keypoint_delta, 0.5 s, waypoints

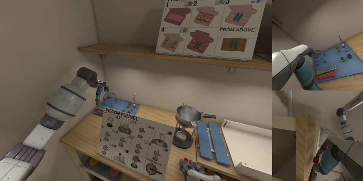R 286 666 303, 2 46 89, -100 -5 5, 16, tips 21 33 153, 23 81 155, 9 56 78. L -254 468 671, -7 100 0, -13 -1 -99, 119, tips 22 30 142, 30 -146 143, 5 -146 144. Base. Camera 696, 0 52 85, 100 0 0

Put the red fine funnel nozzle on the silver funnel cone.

R529442581500507494530509495t502516496i502484495m500500500 L500500501t499500500i500500500m500500500 B500500500
